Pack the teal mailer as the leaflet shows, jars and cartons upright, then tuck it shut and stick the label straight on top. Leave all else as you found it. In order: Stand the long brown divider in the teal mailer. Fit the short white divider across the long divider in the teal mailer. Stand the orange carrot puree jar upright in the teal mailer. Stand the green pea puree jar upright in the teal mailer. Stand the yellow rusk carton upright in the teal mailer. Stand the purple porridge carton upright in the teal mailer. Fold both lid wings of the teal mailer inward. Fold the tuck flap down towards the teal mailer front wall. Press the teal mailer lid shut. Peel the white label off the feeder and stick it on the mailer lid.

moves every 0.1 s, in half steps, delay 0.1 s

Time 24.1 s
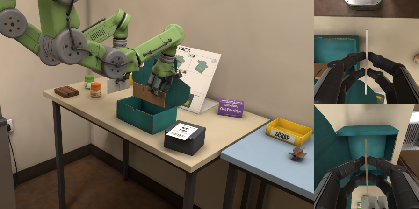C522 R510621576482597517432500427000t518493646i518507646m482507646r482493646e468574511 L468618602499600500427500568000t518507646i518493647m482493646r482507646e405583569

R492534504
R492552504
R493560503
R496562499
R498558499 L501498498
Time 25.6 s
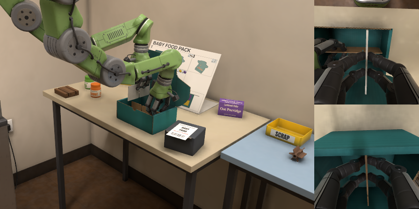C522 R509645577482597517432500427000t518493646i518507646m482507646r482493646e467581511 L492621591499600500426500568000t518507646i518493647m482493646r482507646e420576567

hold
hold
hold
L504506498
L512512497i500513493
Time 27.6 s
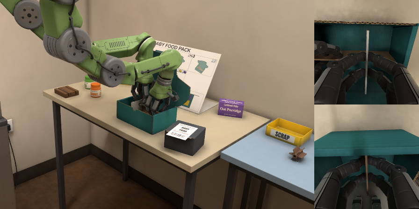C522 R509645577482597517432500427000t518493646i518507646m482508646r482493646e467581511 L495640591500600500426500568000t518507646i518493646m482493646r482507647e421576567

L498522499
L497518498
L497512500
L496508499
hold
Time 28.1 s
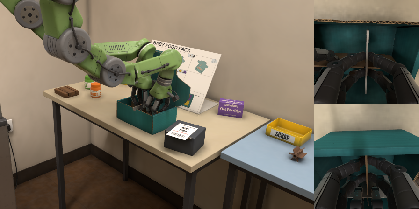C522 R509645577482597517432500427000t518493646i518507646m482508646r482493646e467581511 L495645591500600500426500568000t518507646i518493646m482493646r482507647e421576567

hold
Li500513494m500513493
Rt500506497i500491496m500491496r500509495 Lt500493497i500510496m500510495r500491496
Rt500502499i500497499m500497499r500503499 Lt500498499i500503499m500504499r500497499
Rt500499500i500501500m500501500r500499500 Lt500501500i500499500m500499500r500501500
Rt500499500i500501500r500499500 Lt500502500m500499500r500501500
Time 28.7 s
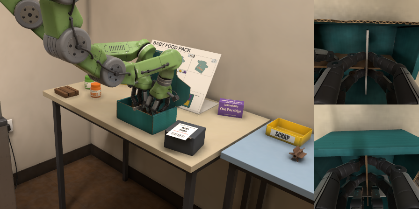C522 R509645577482597517432500427000t518493646i518508646m482508646r482493646e467581511 L495645591500600500426500568000t518507646i518492647m482492646r482507647e421576567

Rt500498500i500502500m500502500r500498500 Lt500502500i500498500m500498500r500502500
Rt500498500i500502500m500502500r500498500 Lt500502500m500498500r500502500
Rt500496500i500504500m500504500r500496500 Lt500504500i500495500m500495500r500505500
Rm500504500 Lt500504500i500496500m500496500
Rt500497500r500497500
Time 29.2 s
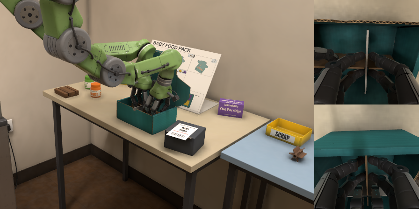C522 R509645577482597517432500427008t518488646i518512646m482512647r482488646e467581511 L495645591500600500426500568009t518512647i518488647m482487647r482512647e421576567

Ri500502500r500498500
R498494499t500499500 L497494500
R497476498 L496476499500498500500
R496454492 L491456499
R494444481 L479444495
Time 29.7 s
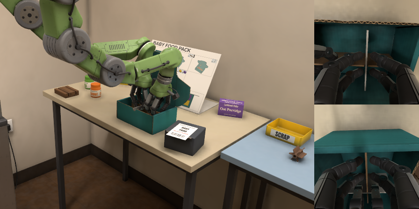C522 R509640577482597517432500427011t518486646i518514646m482514647r482487646e466580510 L494640591500600500426500567011t518514647i518487647m482486647r482514647e420577567

R494444474 L470444493
R494464481 L479464495
L491488499
hold
hold
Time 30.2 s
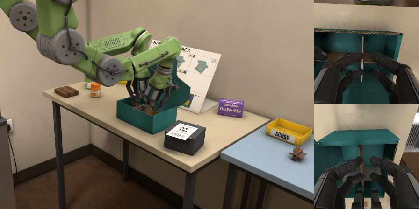C522 R509633573482597517432500427012t518486646i518514646m482514647r482487646e465579508 L490633590500600500426500567011t518514647i518486647m482486647r482514647e418579566

hold
hold
hold
R494498498 L497496498
R496498499
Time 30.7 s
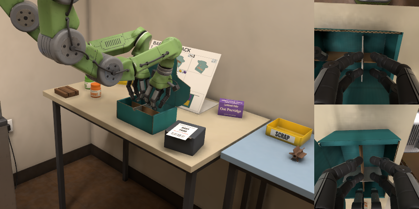C522 R508633573482597517432500427012t518486646i518514646m482514647r482487646e465579508 L490633590500600500426500567011t518514647i518486647m482486647r482514647e418579566

hold
hold
hold
L485480511t500505500i500494500m500495500r500505500
L471464523t500511500i500489500m500489500r500511500
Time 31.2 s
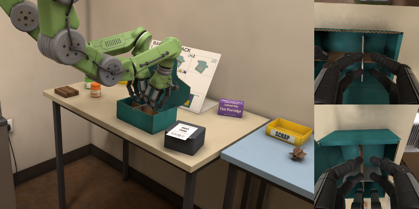C522 R509633573482597517432500427012t518486646i518514646m482514647r482487646e465579508 L489631591500600500426500567013t518515647i518486647m482486647r482514647e417579566

L451466544t500516500i500484500m500484500r500516500
L433480562t500518500i500482500m500482500r500519500
L423494573t500518500i500481500m500481500r500519500
L422502574t500513500i500486500m500486500r500514500
L422506574502502501500
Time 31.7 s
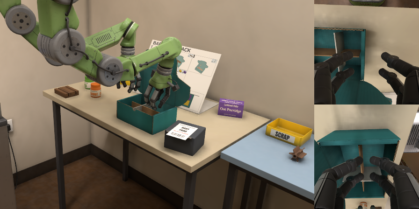C522 R508633573482597517432500427012t518486646i518514646m482514647r482487646e465579508 L473627607500600499426501567061t518539647i518462647m482462647r482538647e407584571

L423508573
L422510574
L422508574
L421502571
L420498570
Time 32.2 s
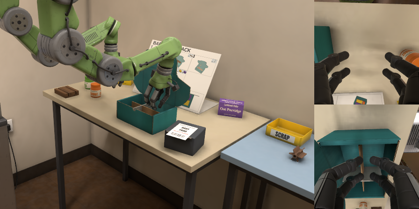C522 R508633573482597517432500427012t518486646i518514646m482514647r482487646e465579508 L454629626500600500427500568067t518542647i518459647m482459647r482541647e399586576

L428494576
L437494583
L446500585
L454506578
L466514557
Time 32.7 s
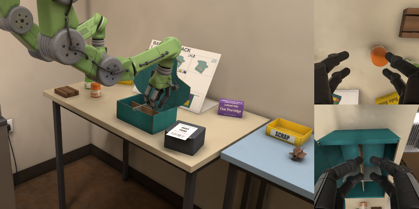C522 R508633573482597517432500427012t518486646i518514646m482514647r482487646e465579508 L436629649500600499427500568067t518542647i518459647m482458647r482541647e393583587

L477518535
L488510516
hold
L500498497
hold
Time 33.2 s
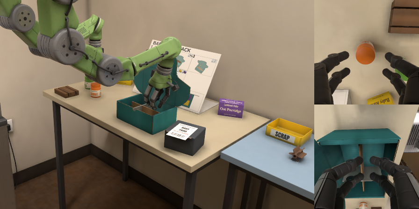C522 R508633573482597517432500427012t518486646i518514646m482514647r482487646e465579508 L433632655500600500426500568067t518542647i518459647m482458647r482541647e393582590

L500500497t500497500i500503500m500503500r500497500
L500508497t500495500i500505500m500505500r500495500
L499518494t500495500
L500526493t500495500i500505500m500505500r500495500
L499532494t500495500i500505500m500505500r500495500
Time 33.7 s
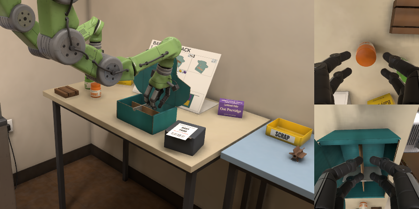C522 R508633573482597517432500427012t518486646i518514646m482514647r482487646e465579508 L433636654500600500426500568058t518537647i518463647m482463647r482537647e392583589

L500530497t500495500i500505500m500505500r500495500
L500524497t500495500i500505500m500505500r500494500
L500516497t500495500i500505500m500505500r500494500
L498508499t500494500i500505500m500505500r500494500
Lt500494500i500505500m500505500r500494500
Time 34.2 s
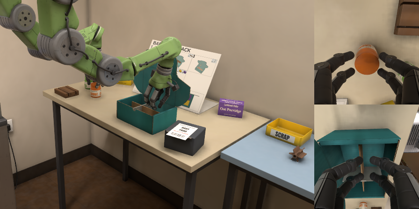C522 R508633573482597517432500427012t518486646i518514646m482514647r482487646e465579508 L434642654500600500426500568043t518529647i518470647m482470647r482529647e392584589

Lt500494500i500506500m500506500r500494500
Lt500494500i500506500m500505500r500494500
Lt500499500i500506500m500505500r500494500
L500500497t500498499i500502499m500502499r500497499
Lt500495498i500507498m500508498r500492497
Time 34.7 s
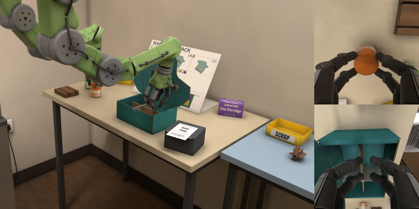C522 R508633573482597517432500427012t518486646i518514646m482514647r482487646e465579508 L433642654500600500426500568034t518525647i518475647m482475647r482524648e392584589

Lt500490497i500512496m500512496r500488495
L500496497t500492498i500510497m500510497r500490497
L503480492
L509464484t500494498i500510497
L524452463t500493498i500512497m500510497r500489497
L539450439500502500500t500494498i500510497m500509497r500490497
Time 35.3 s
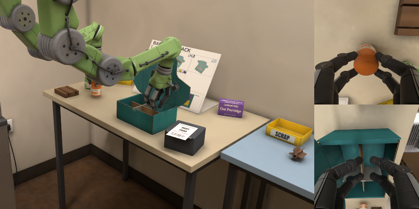C522 R508633573482597517432500427012t518486646i518514646m482514647r482487646e465579508 L434639653500600500426500568031t519523646i518475647m482476646r482523647e392584588

L552452421t500493498i500511497m500510497r500489497
L558456413t500492497i500513496m500511496r500488496
L562458411t499491497i500514496m500513496r500486496
L562456411
L562454414
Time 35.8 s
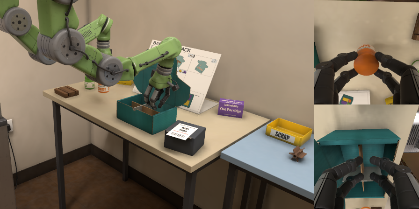C522 R508633573482597517432500427012t518486646i518514646m482514647r482487646e465579508 L449626630500600501427499568030t519522646i518476646m482477646r482522646e397585577

L563450417
L564454418
L567456418
L568460416
L568466416
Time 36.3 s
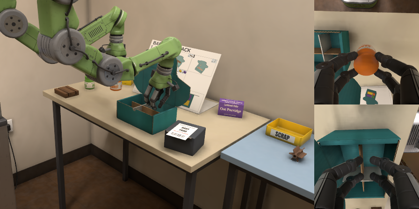C522 R508633573482597517432500427012t518486646i518514646m482514647r482487646e465579508 L467614608500600501427499568030t519522646i518476646m482476646r482522646e406579571

L563480420
L557496428
L539518449
L520532472
L504522491
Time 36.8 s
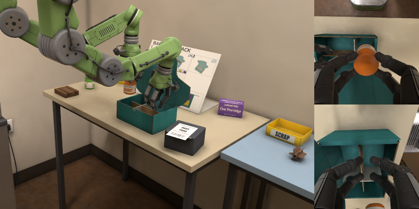C522 R508633573482597517432500427012t518486646i518514646m482514647r482487646e465579508 L481613591499600501427499568030t519522646i518476646m482476646r482522646e414577566

L498506499
hold
hold
L494514501
L493534503
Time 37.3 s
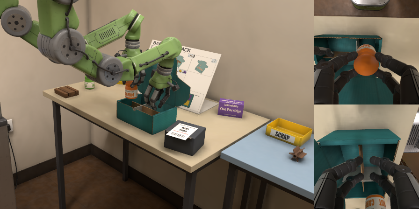C522 R508633573482597517432500427012t518486646i518514646m482514647r482487646e465579508 L482617590500600500427500568030t519522646i518476646m482476646r482522647e413579565

L494552501
L499560502
L502562501
L504558501
L504544501
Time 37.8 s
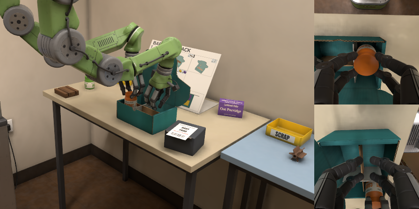C522 R508633573482597517432500427012t518486646i518514646m482514647r482487646e465579508 L482631590499600500427500568030t519522646i518476646m482476646r482522647e411583565

L500532500
L497516500
hold
hold
Lt500493498i500511497m500509498r500490497
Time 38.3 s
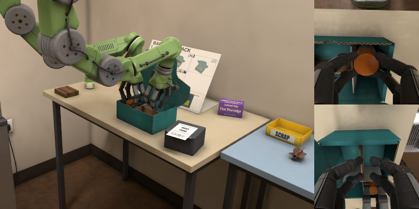C522 R508633573482597517432500427012t518486646i518514646m482514647r482487646e465579508 L483638590500600500427500568030t519522646i518476646m482476646r482522647e411584565

Lt500498499i500504499m500503499r500497499
Lt500501500i500499500m500499500r500501500
Lt500501500i500499500m500499500r500501500
Lt500502500i500498500m500498500r500502500
Lt500502500i500498500m500498500r500502500
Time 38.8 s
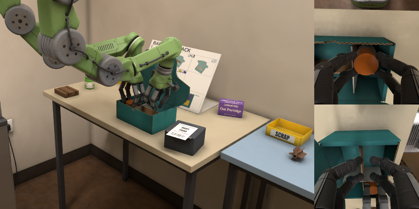C522 R508633573482597517432500427012t518486646i518514646m482514647r482487646e465579508 L483638591500600500427500568034t519524646i518474647m482474646r482524647e411584565

Lt500503500r500504500
Lt500503500
Lr500503500
Lr500503500
L497498500r500504500
L497484500
L496470499
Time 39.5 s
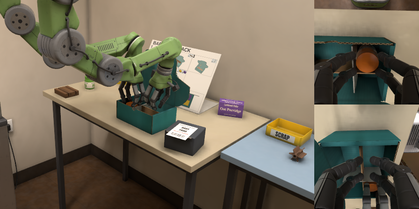C522 R508633573482597517432500427012t518486646i518514646m482514647r482487646e465579508 L483638590500600500427500568039t519528646i518472647m482473646r482526646e411584565

L496462499r500501500
L498464499
L498476499r500499500
hold
Lm500499500
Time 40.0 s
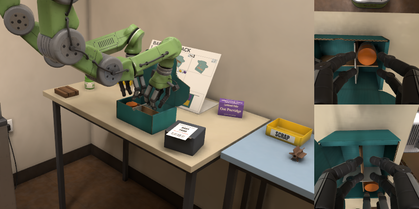C522 R508633573482597517432500427012t518486646i518514646m482514647r482487646e465579508 L483630590500600500427500568039t519528646i518472647m482473646r482529646e412583565

hold
L496498502500498500500t500503500i500497500m500496500r500503500
L484488518t500509500i500491500m500491500r500508500
L469480537501496498500t500514500i500486500m500486500r500513500
L453484558501492498500m500489500
L442492574503490500500
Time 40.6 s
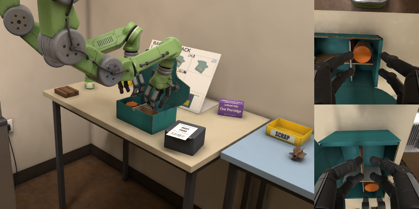C522 R509633573482597517432500427012t518486646i518514646m482514647r482487646e465579508 L479628596501600501425500566059t519538646i518463647m482463647r482537646e409584567

L436498582503488500500
L435500584503486500500
L433502585503486500500r500501500
L435500586503484500500
L436498585503484500500
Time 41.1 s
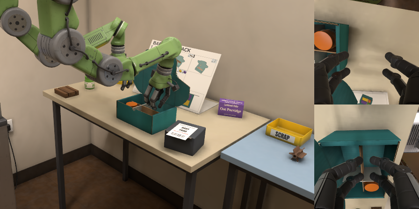C522 R508633573482597517432500427012t518486646i518514646m482514647r482487646e465579508 L462628619501600502418500557068t519542646i518458647m482459646r482541646e400585574

L436498585504484501500
L435498586506482499500
L437498588506482499500
L439498587504482498500
L439502587504482498500
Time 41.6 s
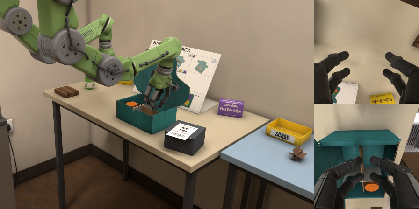C522 R508633573482597517432500427012t518486646i518514646m482514647r482487646e465579508 L446628643502600506410499543068t519542646i518458647m482459646r482542646e395584584

L439504587504484498500
L439506587504484501500
L442506587504484501500
L442508587504486498500
L446508582504490498500
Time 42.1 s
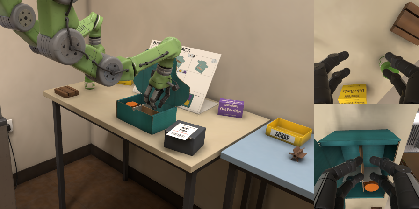C522 R508633573482597517432500427012t518486646i518514646m482514647r482487646e465579508 L430630667502600508404500528068t519542646i518458647m482459646r482542646e392578597

L450508575504490498500
L462508559
L473506540503496500500
L487502518
L495498504
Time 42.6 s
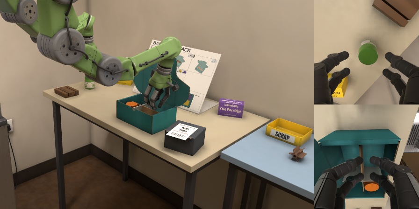C522 R508633573482597517432500427012t518486646i518514646m482514647r482487646e465579508 L420632684503599510402500522068t519542646i518458647m482459646r482542646e389572606

hold
L501498496
hold
hold
hold
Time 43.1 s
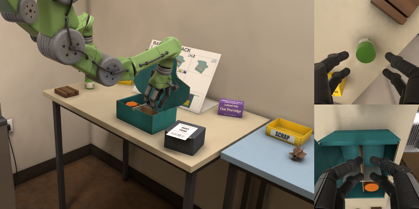C522 R508633573482597517432500427012t518486646i518514646m482514647r482487646e465579508 L420633684503599510402500522068t519542646i518458647m482459646r482542646e389572606

L502498497
hold
hold
hold
L499506494t500495500i500505500m500505500r500495500
L499518494
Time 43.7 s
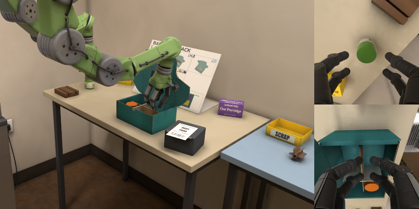C522 R508633573482597517432500427012t518486646i518514646m482514647r482487646e465579508 L420633684503599510402500522067t519541646i518459647m482459646r482541646e390572606

L499528494t500495500i500505500m500505500r500495500
L500530497t500495500i500505500m500505500r500495500
L500526497t500495500i500505500m500505500r500495500
L500522497t500495500i500505500m500505500r500495500
L499514494t500495500i500505500m500505500r500495500
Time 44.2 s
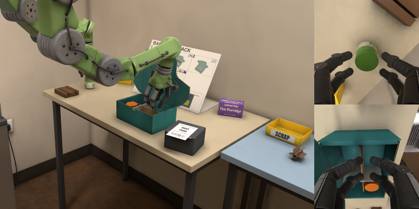C522 R508633573482597517432500427012t518486646i518514646m482514647r482487646e465579508 L420641684502599510402500522051t519533646i518466647m482467647r482533646e390572606

L498506496t500495500i500505500m500505500r500495500
L500502497t500495500i500505500m500505500r500495500
Lt500495500i500505500m500505500r500495500
L500498497t500495500i500505500m500505500r500495500
Lt500495500i500505500m500505500r500495500
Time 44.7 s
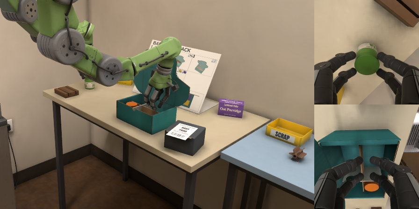C522 R508633573482597517432500427012t518486646i518514646m482514647r482487646e465579508 L420642684503599510402500522038t519526646i518473647m482473647r482527646e390572606

Lt499500500i500505500m500505500r500495500
Lt500501500i500506500m500501500r500495500
Lt500497499i500504499m500504499r500497499
L500496497t500492498i500508497m500508497r500492497
L503484490t500489497i500514495m500514496r500487496
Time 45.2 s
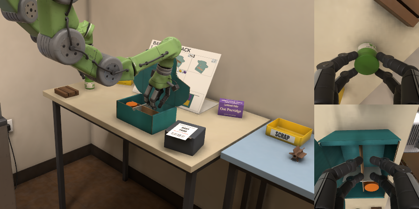C522 R508633573482597517432500427012t518486646i518514646m482514647r482487646e465579508 L420642684503599510402500522032t519524646i518476647m482476647r482524647e390572606

L510470480500502500500m500514496r500486496
L524464460500504500500
L537462438500506500500
L547462421500508500500
L552462414500512500500
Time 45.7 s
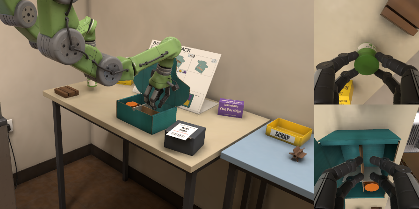C522 R508633573482597517432500427012t518486646i518514646m482514647r482487646e465579508 L427634672503599510403500526030t519523646i518477646m482477646r482523646e391579596

L554464411499514502500
L556464412497514500500
L558466413498514499500
L558468413498516499500
L558468413499516502500
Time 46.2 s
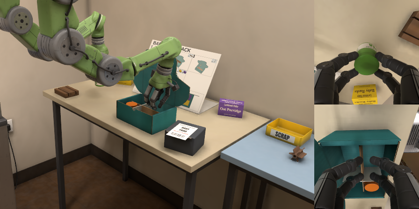C522 R508633573482597517432500427012t518486646i518514646m482514647r482487646e465579508 L442625648505599510408500539030t519523646i518477646m482477646r482523646e394584583

L561466413499516502500
L562468414498518499500
L564468415498518499500
L561470416498516499500
L561470416498516499500
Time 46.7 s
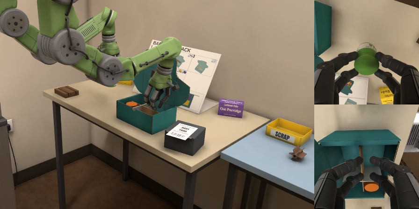C522 R508633573482597517432500427012t518486646i518514646m482514647r482487646e465579508 L459617626506599509415500552030t519523646i518477646m482477646r482523646e400584575

L561470416500516500500
L563470417500516500500
L563472417498514499500
L561478419498512499500
L558492423500510500500
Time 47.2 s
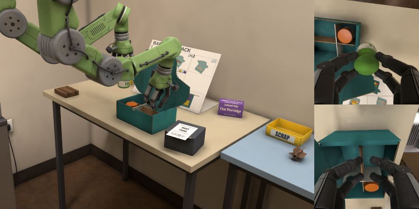C522 R508633573482597517432500427012t518486646i518514646m482514647r482487646e465579508 L476610603507599508423500564030t519523646i518477646m482477646r482523646e408580568

L553506430500510500500
L535522451498508499500
L516530475
L501522491
L497506498
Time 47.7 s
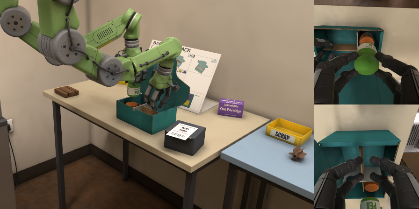C522 R509633573482597517432500427012t518486646i518514646m482514647r482487646e465579508 L485616592507599508426500568030t519523646i518477646m482477646r482523646e412581564

hold
hold
hold
hold
L497498500
L496498502
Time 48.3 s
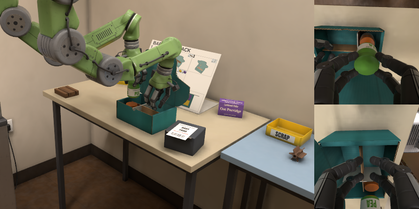C522 R508633573482597517432500427012t518486646i518514646m482514647r482487646e465579508 L485616592507599508426500568030t519523646i518477646m482477646r482523646e412581564

L494496501
hold
hold
hold
L507500510
L518504523500502500500
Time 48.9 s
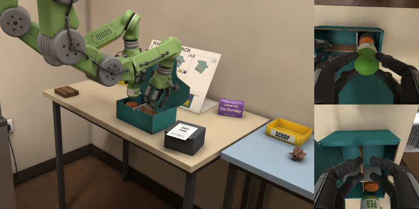C522 R508633573482597517432500427012t518486646i518514646m482514647r482487646e465579508 L484616592507599508426500568030t519523646i518477646m482477646r482523646e412581564

L527506534
L532510541
L532520538
L523534529
L511550515
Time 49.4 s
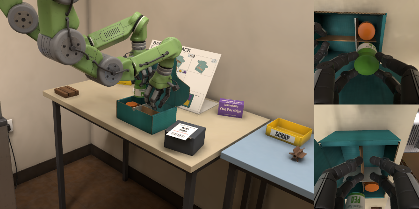C522 R509633573482597517432500427012t518486646i518514646m482514647r482487646e465579508 L493621602507600507427500568030t519523646i518477646m482477646r482523646e419576570

L500560503
L496558495
L497550493
L498538496
L497528498
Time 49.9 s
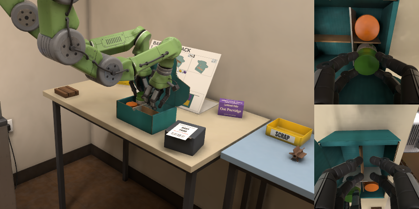C522 R508633573482597517432500427012t518486646i518514646m482514647r482487646e465579508 L494636602507599507427500568030t519523646i518477646m482477646r482523646e418578569

L497512498
hold
hold
hold
R504492478497508498500t500494500i500506500m500506500r500494500 L497498500t500495498i500506498m500506498r500494498
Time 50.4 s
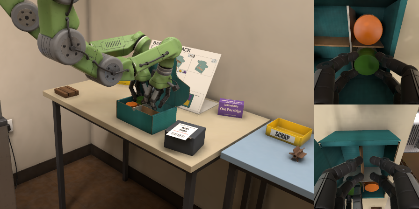C522 R508633573482597517432500427012t518486646i518514646m482514647r482487646e465579508 L494638602507599507427500568030t519523646i518477646m482477646r482523646e418578569

R511484454494520498500t500488500i500511500m500512500r500488500 Lt500499500i500501500m500501500r500499500
R519478432493536500500t500484500i500516500m500516500r500483500 Lt500501500i500499500m500499500r500501500
R526476420490548497500t500482500i500518500m500518500r500481500 L497492498t500502500i500499500m500499500r500502500
R536478420488558496500t500482500i500519500m500519500r500481500 L494472495t500502500i500498500m500498500r500503500
R547480425488566496500t500482500i500519500m500519500r500481500 L488454496t500502500i500497500m500498500
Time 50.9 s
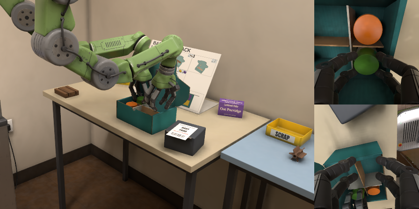C522 R513629560487598516416498446042t518470647i518528646m482528647r482471647e462580501 L494638602507599507427500568034t519525646i518475647m482475647r482525646e418578569

R555482431490568497500t500482500i500520500m500520500r500481500 L464452509500498500500t500502500m500497500r500502500
R560484435491566496500t500482500i500520500m500519500r500481500 L435460522499496502500t500502500
R560482437494560495500t500482500i500519500m500519500r500481500 L414474534499492502500r500501500
R555482438494552495500t500485500i500519499m500519499r500481499 L403488541499490502500r500501500
R541484446495538496500t500486500i500517499m500517499r500483499 L397496544496490502500
